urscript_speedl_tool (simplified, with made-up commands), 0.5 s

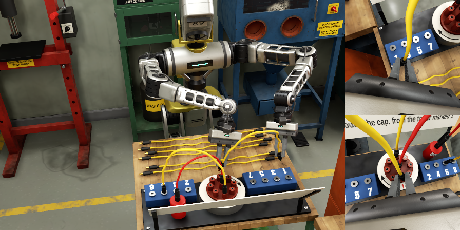R 119 1025 1114, -17 82 -54, -97 -24 -6, 14. L 349 1049 1182, -9 86 -51, -90 15 41, 14. Base. Camera 1168, -3 58 81, 100 6 0

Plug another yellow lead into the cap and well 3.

right: speedl(in_tool([0.090, -0.060, 0.068, 0.00, 0.33, 0.70]), a=5)
right: rq_move(255)
left: speedl(in_tool([0.083, -0.009, 0.079, 0.00, 0.44, -0.44]), a=5)
left: rq_move(255)
set_base([0.000, 0.000, 0.000])
